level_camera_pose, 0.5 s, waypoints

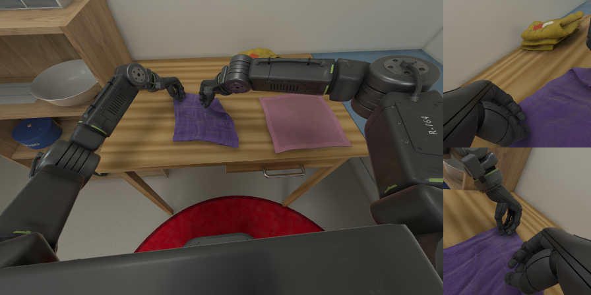R -59 418 447, -28 96 -7, -47 -7 88, 6, tips 13 30 104, 18 49 105, 3 49 105, -10 49 102, -23 51 92. L -160 465 531, 35 94 -4, -36 10 -93, 5, tips 13 -31 104, 17 -48 105, 3 -49 105, -10 -49 102, -23 -51 92. Base. Head -6 57. Camera 1262, 0 84 54, 100 0 0
R485604362472596493453493588006t500500500i500500500m500500500r500500500l500500500 L460616383535594496464510407005t500500500i500500500m500500500r500500500l500500500 B500500500 E500500

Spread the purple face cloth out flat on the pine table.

R483606364472596493454493589006m500499500r500501500 L460617383535593495464509407005m501500501r499495502l500499500 E500499
